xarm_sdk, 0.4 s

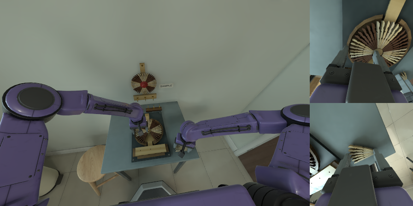R 334 -201 823, 0 0 -100, -42 -91 0, 72. L 467 41 839, 0 -3 -100, 1 -100 3, 77. Base. Camera 129 -11 1461, 67 -9 -73, -13 -99 0
right.set_servo_cartesian([333.9, -201.1, 823.0, 180.0, -0.2, -24.7])
right.set_gripper_position(648)
left.set_servo_cartesian([467.4, 41.0, 838.8, 178.2, 0.0, 0.5])
left.set_gripper_position(692)
base.move(0.0, 0.0, 0.0)

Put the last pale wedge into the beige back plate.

right.set_servo_cartesian([340.6, -184.5, 862.3, 180.0, -0.2, -14.6])
right.set_gripper_position(559)
left.set_servo_cartesian([492.3, 41.4, 865.4, 178.2, -3.6, 0.6])
base.move(-0.1, 0.0, 0.0)
